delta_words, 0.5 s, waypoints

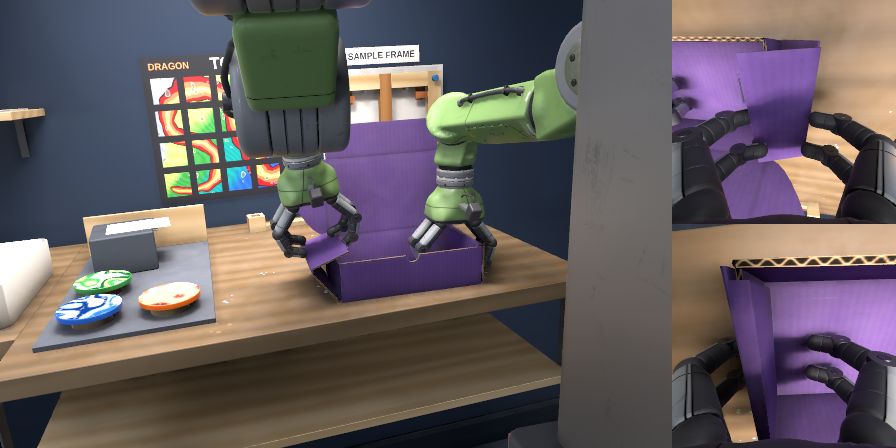R 181 320 832, -3 100 0, -98 -3 -19, 44, tips 18 -30 130, 18 30 130, -18 31 130, -18 -30 131. L -41 255 799, 10 97 20, -98 13 -17, 51, tips 18 32 131, 18 -35 136, -18 -25 127, -18 27 129. Base. Camera 320, -2 26 97, 100 6 0

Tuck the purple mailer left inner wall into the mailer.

R right 2 down 9 near 2 tipright 1 open 4t500500500i500503504m500502502r500500500 L left 8 up 1 near 11 tipnear 10 cw 1 tipright 4 close 5t500499499i500502492m500486506r500504502 B500500500
